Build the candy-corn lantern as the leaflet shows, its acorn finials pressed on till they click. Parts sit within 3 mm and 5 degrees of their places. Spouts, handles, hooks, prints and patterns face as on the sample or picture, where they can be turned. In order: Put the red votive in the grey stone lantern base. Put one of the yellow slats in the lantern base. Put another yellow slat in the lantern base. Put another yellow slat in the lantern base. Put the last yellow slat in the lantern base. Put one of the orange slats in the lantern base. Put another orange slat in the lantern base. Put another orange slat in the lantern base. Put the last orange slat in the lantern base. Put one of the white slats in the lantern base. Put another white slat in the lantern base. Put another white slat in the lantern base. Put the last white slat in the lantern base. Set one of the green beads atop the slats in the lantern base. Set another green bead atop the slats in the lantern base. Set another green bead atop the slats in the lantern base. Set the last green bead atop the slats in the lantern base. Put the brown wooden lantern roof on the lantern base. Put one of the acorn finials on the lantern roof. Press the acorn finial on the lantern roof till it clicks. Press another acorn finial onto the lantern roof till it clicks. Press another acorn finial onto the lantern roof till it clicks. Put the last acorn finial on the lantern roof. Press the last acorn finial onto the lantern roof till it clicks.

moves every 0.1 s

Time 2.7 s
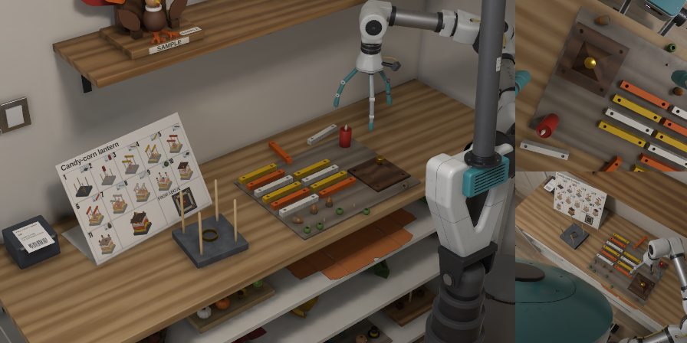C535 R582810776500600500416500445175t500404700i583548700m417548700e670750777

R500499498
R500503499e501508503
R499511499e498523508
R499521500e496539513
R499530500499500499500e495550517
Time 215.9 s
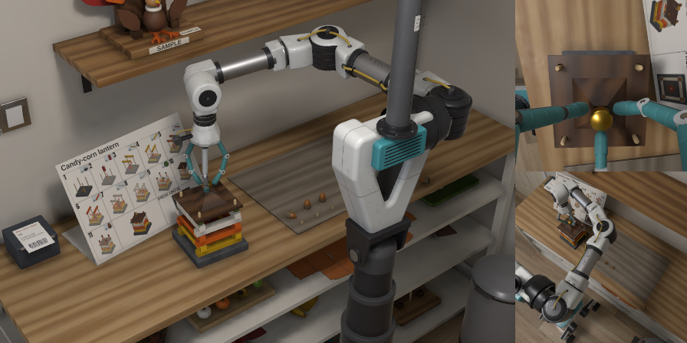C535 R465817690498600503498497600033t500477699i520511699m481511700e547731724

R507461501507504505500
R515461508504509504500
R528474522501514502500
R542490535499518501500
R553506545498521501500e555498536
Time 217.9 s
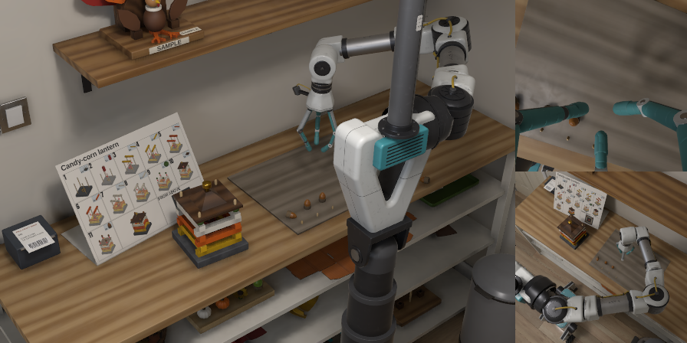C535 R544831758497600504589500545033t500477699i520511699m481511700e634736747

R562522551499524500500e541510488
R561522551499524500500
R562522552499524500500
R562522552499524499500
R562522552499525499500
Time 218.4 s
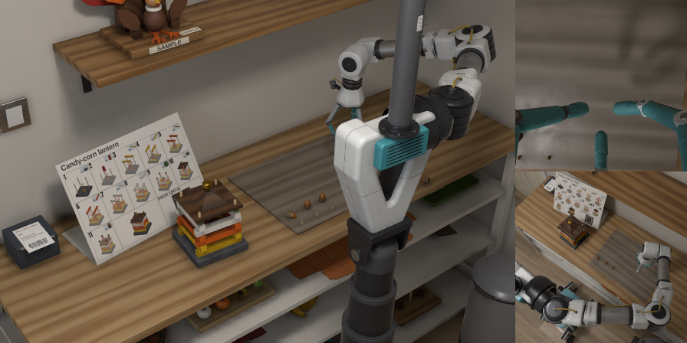C535 R572841782498600502600501510033t500477699i520511699m481511700e648740742

R561523551499525499500
R561523551499524499500
R560524550500524500500
R553528544500522499500e495514501
R543532535500520499500
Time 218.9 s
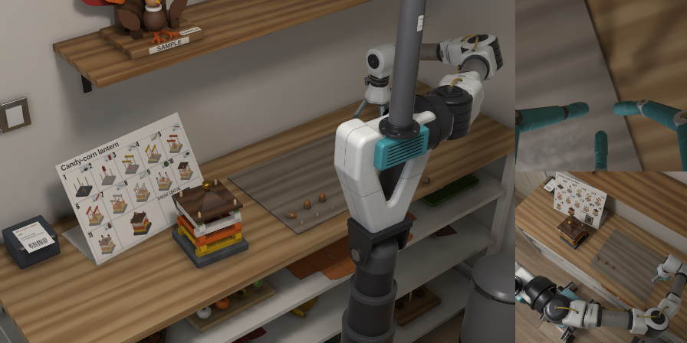C535 R594851801499600500598501479033t500477699i520511699m481511700e652746740

R529531523500515499500
R517528513501511499500
R507518505501507500500
hold
hold
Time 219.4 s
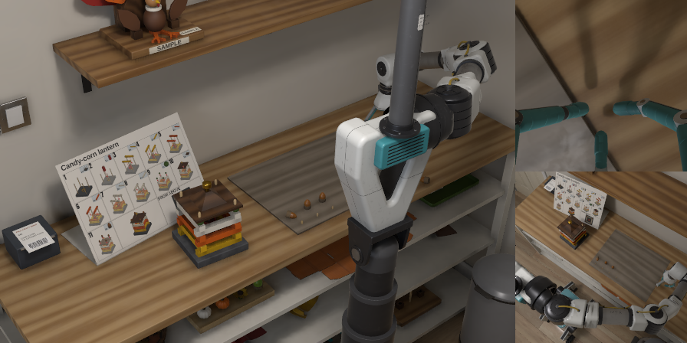C535 R604862809500600499592500461033t500477699i520511699m481511700e648751741

hold
hold
R500505498
R499511498
R497513496
R493511493
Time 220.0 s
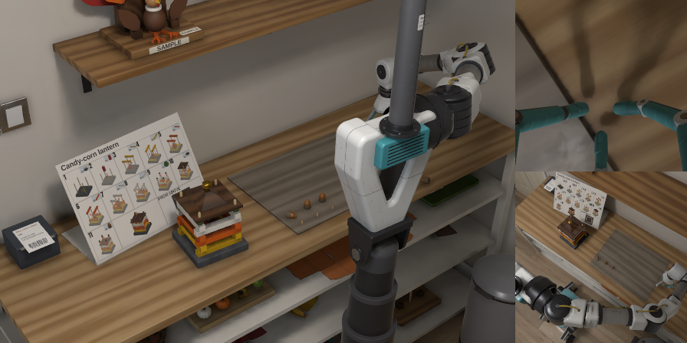C535 R604866809500600500592500460033t500477699i520511699m481511700e647752741

R490506491
R488503489
R487500489m499500500
R486500488
Rt500498501m497499500
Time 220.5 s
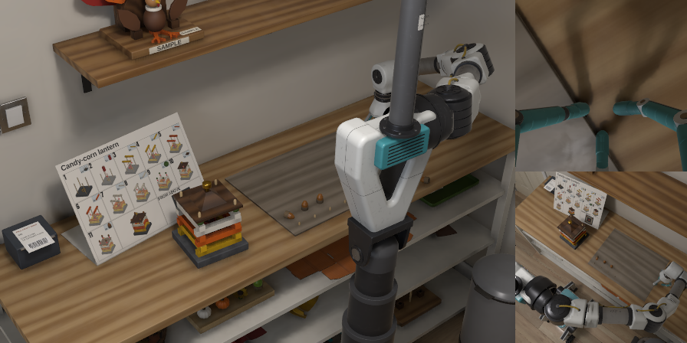C535 R600867807500600500592500460032t500478699i520511699m482512699e647753742

hold
R497499496
Rt500498501m497499501
Rt500497501m496500501
hold
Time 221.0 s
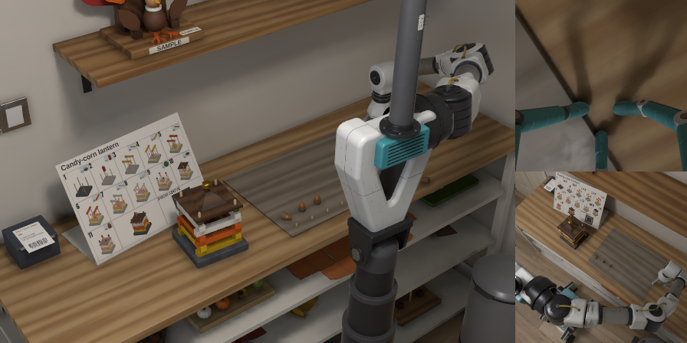C535 R598867805500600500592500460032t500477700i520511699m481511699e646753742

hold
Rt500498500m496500501
hold
hold
Rm496501501
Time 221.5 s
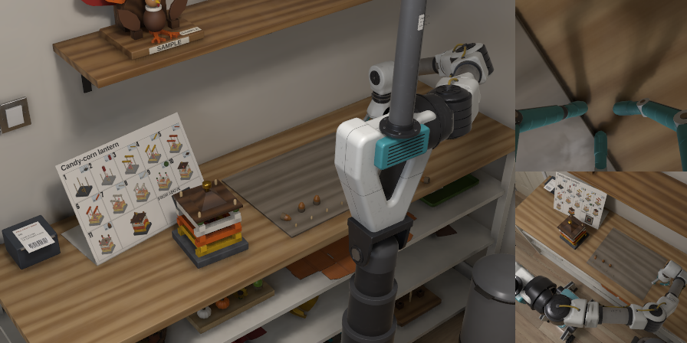C535 R598867805500600500592500461034t500475700i520511699m480511699e646753742

hold
Rt500501500
hold
R500496498t500500499i502501500m496502501
R500485498t500499500
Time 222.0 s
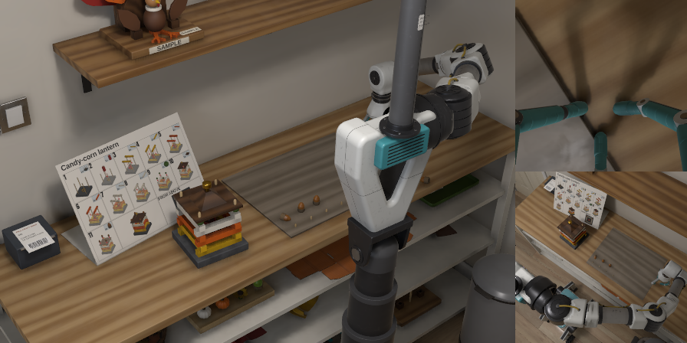C535 R598867805500600500592500461035t500476700i520511699m479512700e646753742

R502473496500501499500m496502500
R508463489500503499500m500500499
R517461479499504498500m502499499
R529467465498506497500m503499500
R538476454497507496500
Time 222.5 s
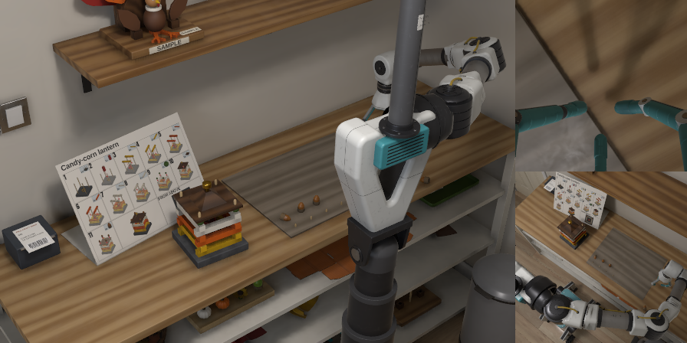C535 R603855800502600499590498457038t500475700i522512699m477513699e656746738

R545485446497508496500m501500500
R547491443497508496500
R547495442497508496500
R545500444497507496500
R538508452498507496500
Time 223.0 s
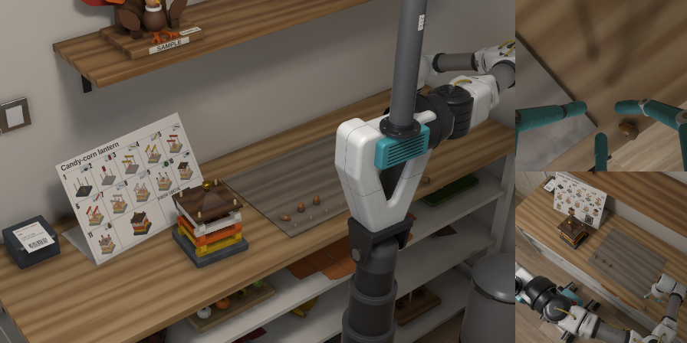C535 R622852778507600496585492448037t500475700i522512699m478513700e676743724

R530515462498506497500
R519519475498504497500
R510519486498503498500
R504513493
hold
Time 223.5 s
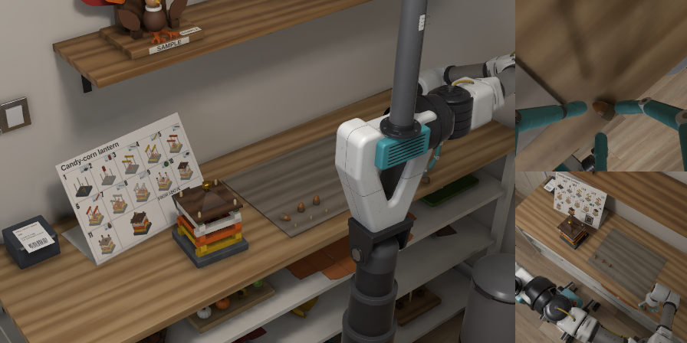C535 R630859768510599493581488443037t500475700i522512699m478513700e681744719

hold
hold
hold
R500505498501497500500
R501510497501494500500
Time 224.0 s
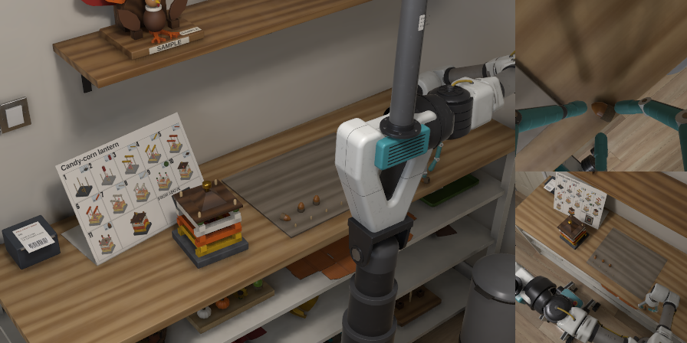C535 R631860768510599493582488444037t500475700i522512699m478513700e681744720

R501514497
R500514498
R500513499
R499511499500499500500e494499507
R500507499e495499505
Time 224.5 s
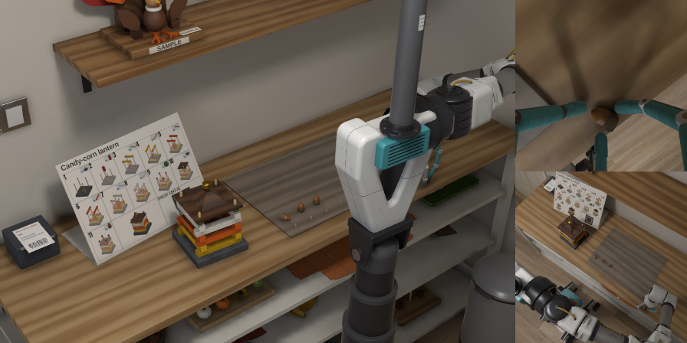C535 R631866767511599494584488447037t500475700i522512699m478513700e679745721

R499503499
hold
Rt500504500i498499500m503499500
R500499498t500506500i493496500m507496500
Rt500506500i496498500m504497500
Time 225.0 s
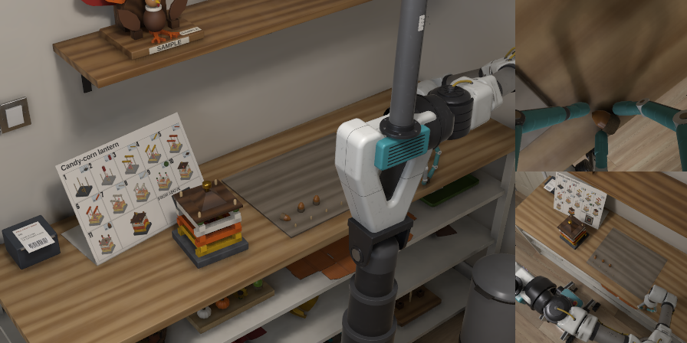C535 R631867767511599494584488447031t500478700i519511699m481511700e678745722

Rt500506500i496498500m504497500
Rt500502499
Rt500505498i493496498m507496498
Rm507496497
R499499499t500505499i492496498m508496498
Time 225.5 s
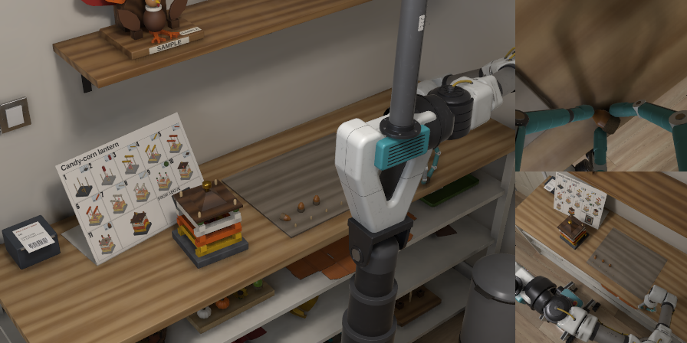C535 R631867767511599494584488447021t500484699i516508699m485508699e678745722

hold
R499500498m507498498
R500500498t500503499
Ri492496497
hold
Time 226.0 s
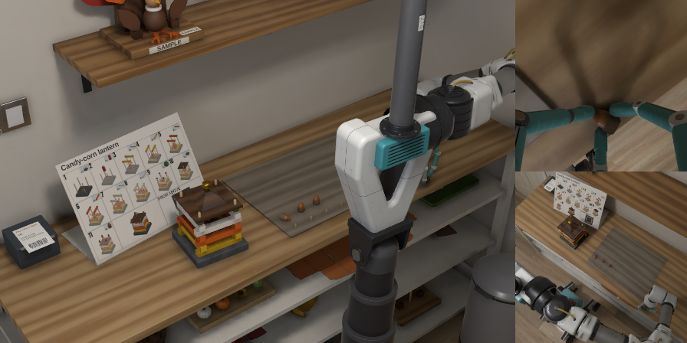C535 R631867767511599494584488447021t500485699i516509700m485508699e678745722

hold
R499486498499498503500
R495472497498496507500i492498498
R482459492496492514500
R466454487494488520500
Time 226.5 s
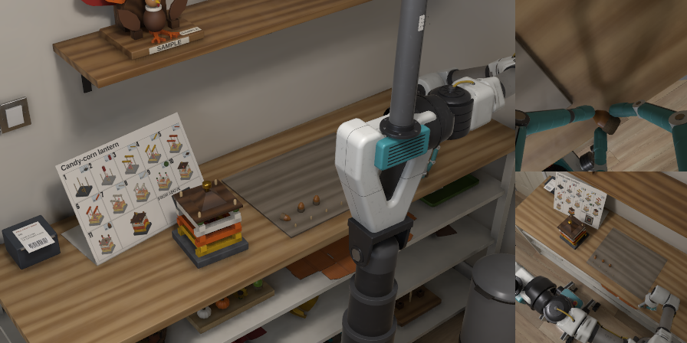C535 R629861766504600492587492451021t500485698i516508699m485508699e682744718

R449459481493484525500
R437467477492483527500
R430474474493482528500
R427477474493483528500m508498498
R426478474494483528500
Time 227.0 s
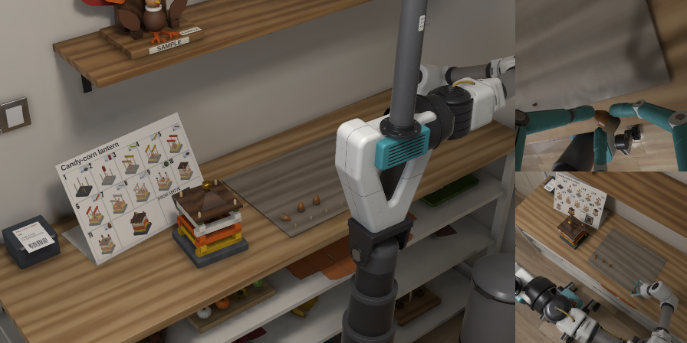C535 R599846756469593477593524474021t500485698i516509699m485508699e683744717

R425479474494483528500
R425480473494484528500e481507519
R425480473494484528500e478507521
R425481473495485527500
R425481474495485527500
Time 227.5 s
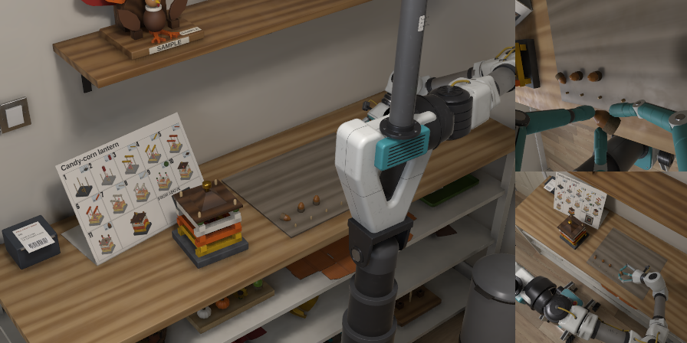C535 R567838744445573460582557491021t500485698i516509699m485508699e675747725

R424481474495486527500
R424481474495487527500
R423482473495487526500t500502500i491498498
R423482472495488526500e455530522
R422482472495488526500
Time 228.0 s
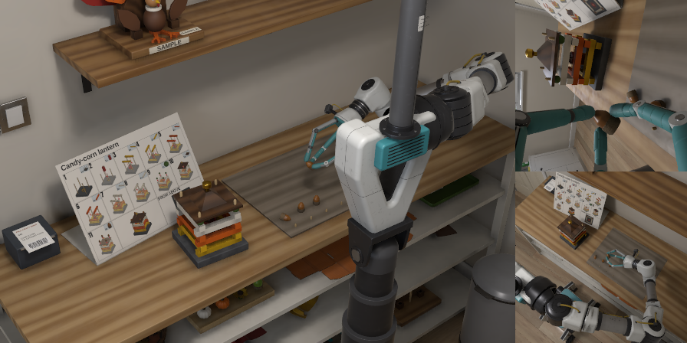C535 R535829733432547443557582500021t500485699i515509700m485508699e659756735

R422482473494489526500m508499498
R422482473494490526500
R422482472493491525500e437543509
R422482472493491525500e432542505
R421482472493492525500
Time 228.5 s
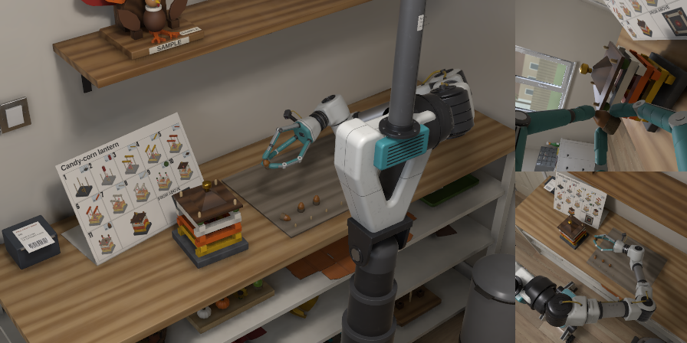C535 R503820722431516430525597497021t500485699i515509700m485509699e634772741

R420483472492492525500
R422485472491493524500
R428492474491494522500i491498497e416541478
R438502477492496519500e420536472
R456512483494497515500e433531471
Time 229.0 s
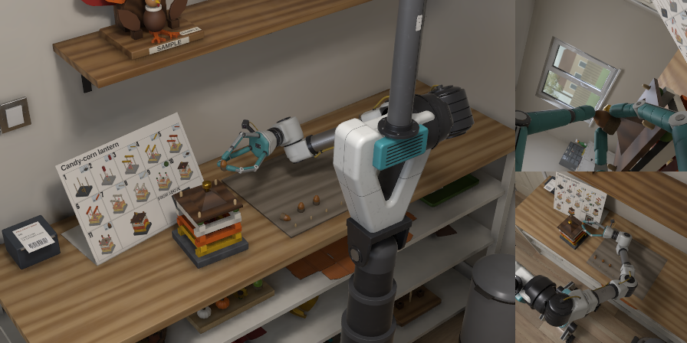C535 R475815711438487423495599487021t500485699i515509699m485509699e600789735

R474518489495498511500e449526472
R489515494497499507500e469517480
hold
hold
hold
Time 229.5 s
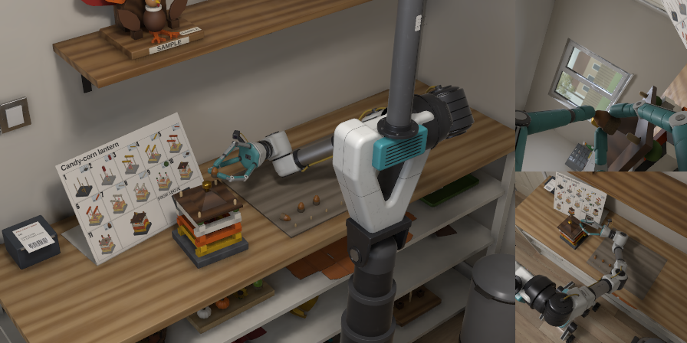C535 R470819710440479423487598483021t500485699i515509699m485509699e587796728

hold
hold
R500503499499500500500
R500506499
R499509499m508499498
R499509499
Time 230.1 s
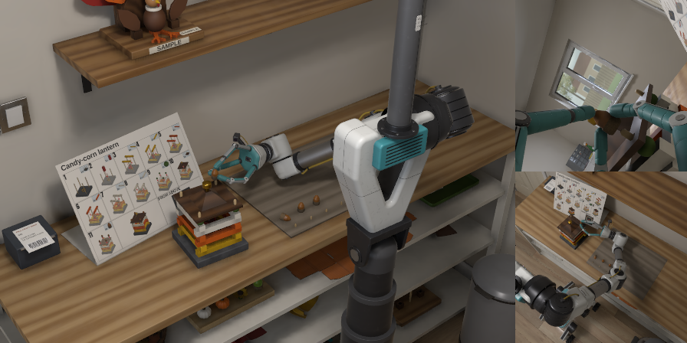C535 R470821710440478423487598482021t500485699i515509699m485509699e586797726

R499509499500500501500
R500509498
hold
R500503498
Rt500501499
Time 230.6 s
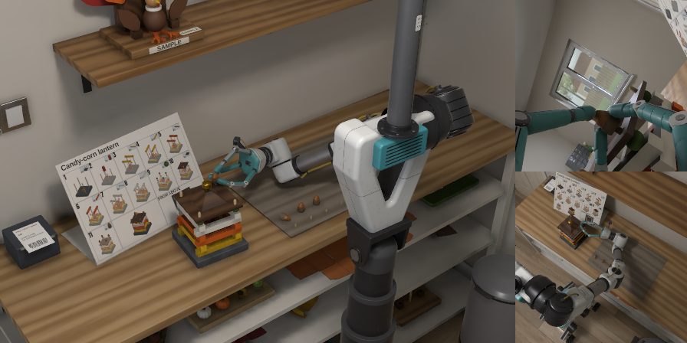C535 R470824710440477423486597482021t500485699i515509699m485509699e583799724

hold
hold
hold
hold
Ri494499498m506499498
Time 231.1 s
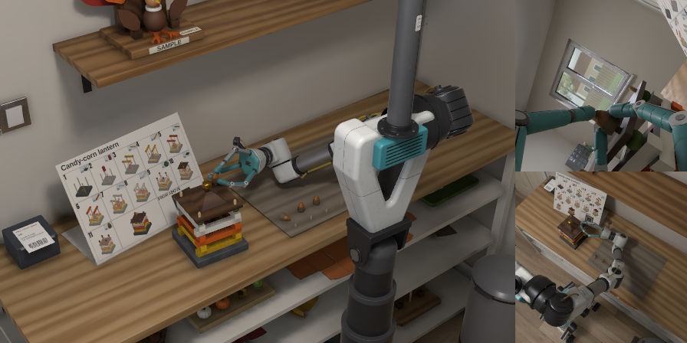C535 R470824710440477423487597482020t500486698i515509699m485509699e583799724

Ri498500499m502500499
Rt500499500i501500500m499500500
Rt500498500i501501500m499501500
Rt500497500i501501500m499501500
Rt500497500i502502500m498502500
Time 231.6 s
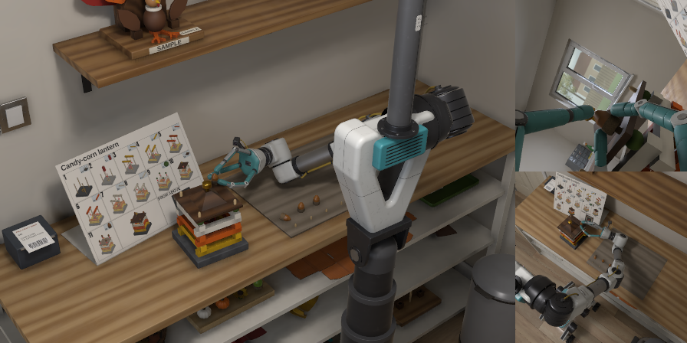C535 R470824710440477423487597482025t500483698i517510699m483509699e583799724

Rt500496500i503502500m497502500
hold
Rt500496501
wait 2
Rt500499500
R500498498
hold
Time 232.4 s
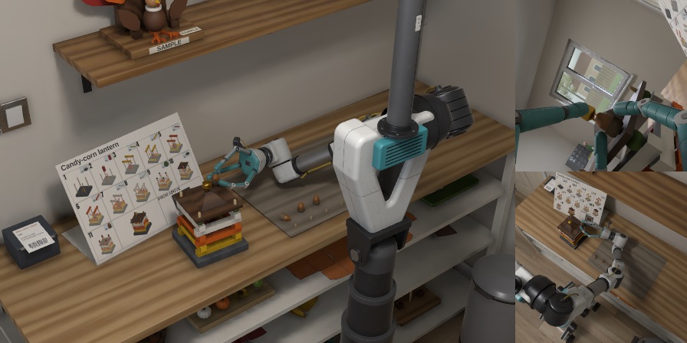C535 R470824710440477423487597482033t500477699i520512699m480511699e583799724

hold
R500498499
hold
R500498499
hold
R500498498
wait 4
R500497499505498497500
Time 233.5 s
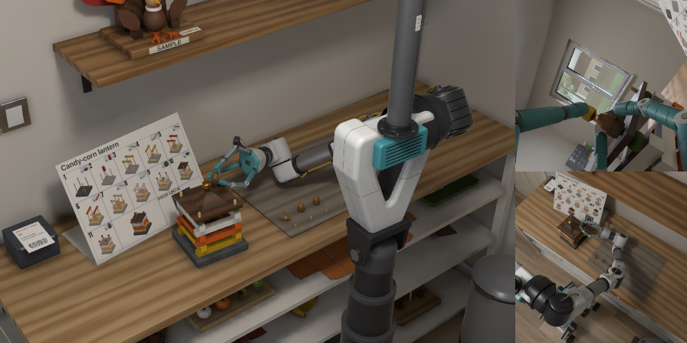C535 R470824710440477423487597482033t500477699i520512699m480511699e583799724

R499495500510496494500
R499493501517494492500
R498493500521492491500
R498492500524491490500
R497492499526490490500
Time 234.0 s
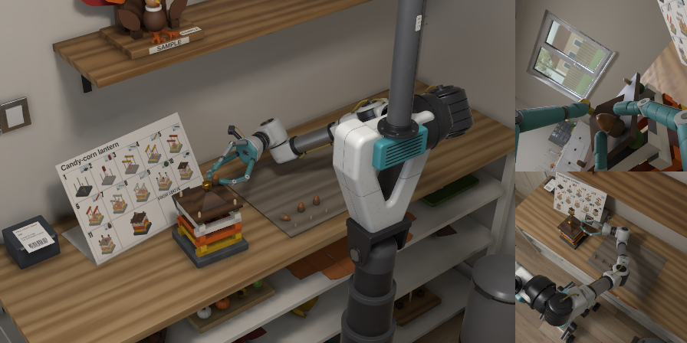C535 R470824710445497417496600499033t500477699i520512699m480511699e584788732

R497492500527489491500
R497492499527488492500e483451517
R497492498528488492500
R496492498528487493500
R496492497529487494500
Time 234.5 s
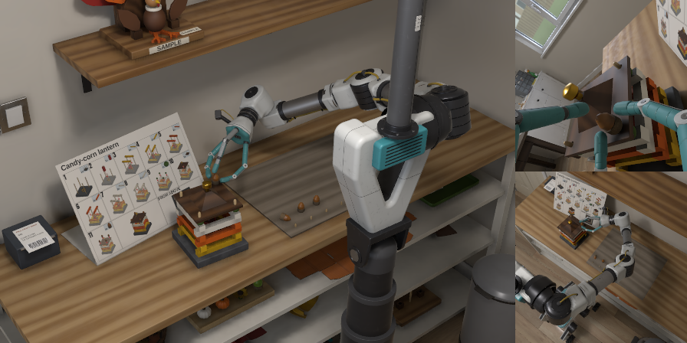C535 R470823710460535415504593536033t500477699i520512699m480511699e578769739

R496492496529486494500
R496493495530486495500
R497494495530486495500
R497494494530486496500
R497494494530485497500
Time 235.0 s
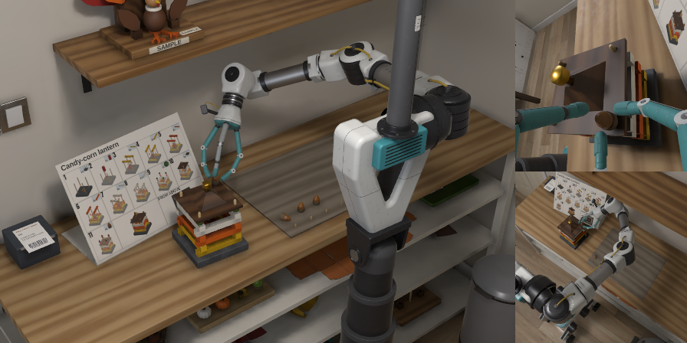C535 R470824710479569431500571570033t500477699i520512699m480511699e569749739

R497495493531485497500
R497495492531485497500
R497496492531485497500e474451482
R498497491531485497500e472452478
R498498491530485498500e472454475
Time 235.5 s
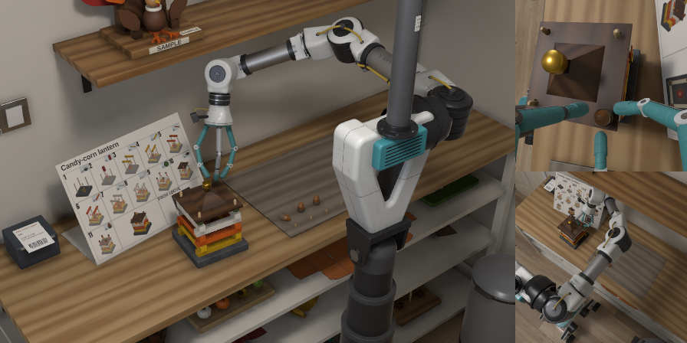C535 R470824709494594467483532593033t500477699i520512699m480511699e559729734

R498499491529486498500
R499500492525488498500
R499500494519491498500
R500500496512494499500
hold
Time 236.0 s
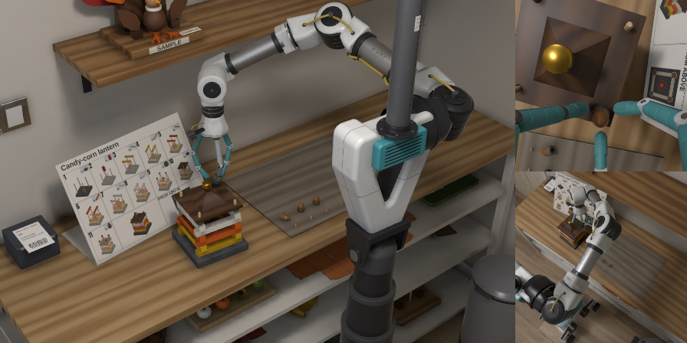C535 R469824709499600497469503595033t500477699i520512699m480511699e551716724

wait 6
R500499498
hold
hold
hold
Rt500501500i498499500m502499500
Rt500507500i493496500m507496500
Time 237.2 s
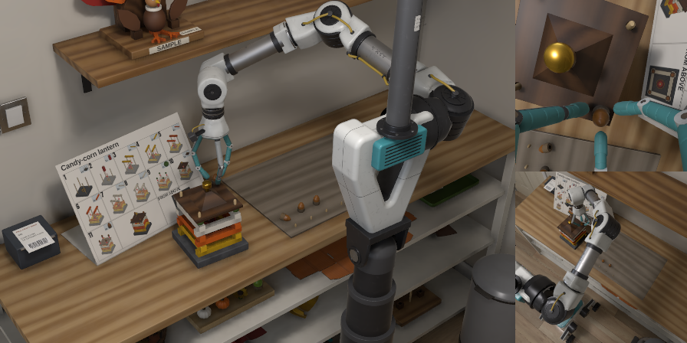C535 R470824709500600500467500595033t500477699i520512699m480511699e550715723

Rt500511500i490494500m510494500
Rt500506500i496497500m505498500
Rt500503499i494496498m506497498
Rt500507497i489493495m512493495
Rt500512496i483490493m517490493
